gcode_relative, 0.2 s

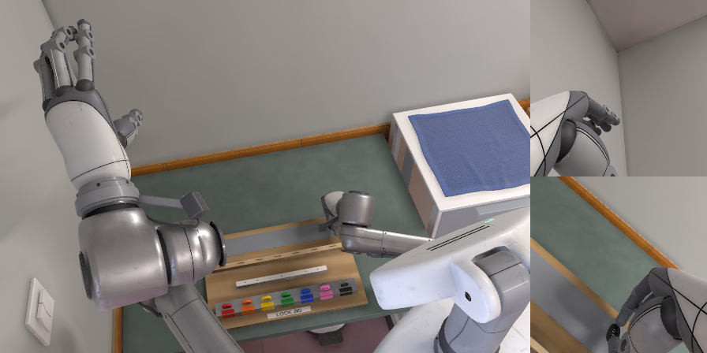R 559 -311 36, 0 0 -100, 90 -43 0, 7, tips 17 34 122, 18 66 124, 7 48 71, -11 45 64. L 504 146 853, 77 -62 -17, -35 -19 -92, 104, tips 9 10 133, 25 -112 135, 6 -113 135, -11 -113 131. Base. Camera -7 313 1235, 52 -39 -76, -66 -75 -8

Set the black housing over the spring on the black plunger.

T1 G91 G1 X-1.2 Y3.5 Z5.3 A0.0 B-0.1 C8.0 S0.0
T1 M100 (middle) 0.0 -0.2 1.3
T1 M100 (ring) 0.0 -0.2 1.3
T2 G91 G1 X0.0 Y0.3 Z0.0
